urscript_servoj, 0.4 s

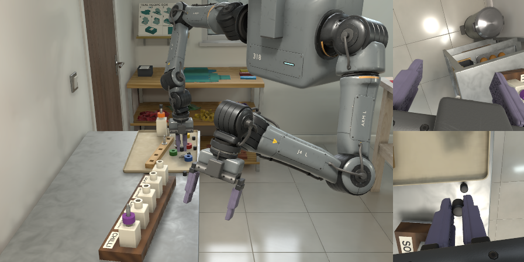R joints 53 95 -113 126 -34 -28 44, 154 -429 969, 0 0 -100, -88 48 0, 16. L joints 13 18 -24 118 41 -110 19, 489 220 1142, 33 1 -94, 50 -85 17, 94. Torso joints 637. Camera 967 874 1640, -52 -77 -36, -82 57 -1
servoj([0.9247, 1.6505, -1.9774, 2.1959, -0.5994, -0.4841, 0.7719]) # right
rq_move(213) # right
servoj([0.2322, 0.3088, -0.4208, 2.0624, 0.7135, -1.9202, 0.3344]) # left
rq_move(0) # left
set_torso([0.637])

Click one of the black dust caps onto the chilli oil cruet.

servoj([1.0308, 1.4625, -1.8178, 2.2587, -0.9472, -0.5088, 1.0924]) # right
rq_move(254) # right
